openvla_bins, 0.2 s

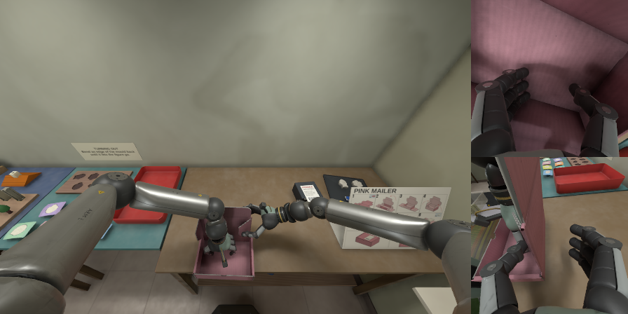R 40 284 677, -88 34 33, 2 -66 75, 69, tips 0 -46 145, 23 41 147, 0 41 146, -23 41 147. L -65 418 705, 1 74 67, -97 17 -18, 67, tips 0 42 145, 23 -41 146, 0 -43 146, -23 -41 146. Base. Head 0 41. Camera 800, 0 -75 -66

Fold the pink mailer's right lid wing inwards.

124 123 134 128 128 128 137 128 129 128 128 128 128 128 128 128 128 128 128 128 128 128 128 128 128 140 128 128 128 128 128 128 128 128 128 128 128 128 128 128 128 128 128
